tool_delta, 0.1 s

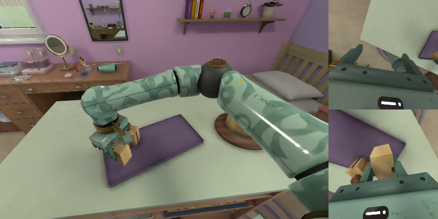R -162 401 255, -1 100 0, -45 0 -89, 49. L -536 259 166, 0 100 0, 94 0 34, 110. Base. Camera 1371, 0 65 76, 100 0 0

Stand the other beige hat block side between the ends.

R525471464500500498490 L500500500500500500500 B500500500
